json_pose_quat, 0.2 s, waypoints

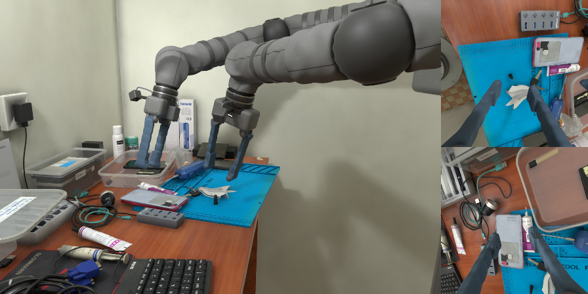R 702 -292 96, 26 16 -95, -39 -88 -26, 54. L 528 -207 99, 20 -18 -96, 71 -64 27, 50. Camera 642 593 359, -14 -96 -25, -99 14 0
{"right": {"position": [0.702, -0.292, 0.096], "rotation": [0.107, -0.964, 0.216, -0.113], "gripper": 0.054}, "left": {"position": [0.528, -0.207, 0.099], "rotation": [0.125, 0.905, 0.403, 0.057], "gripper": 0.050}}

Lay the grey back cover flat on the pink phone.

{"right": {"position": [0.720, -0.297, 0.068], "rotation": [0.106, -0.961, 0.227, -0.115], "gripper": 0.030}, "left": {"position": [0.528, -0.207, 0.095], "gripper": 0.028}}
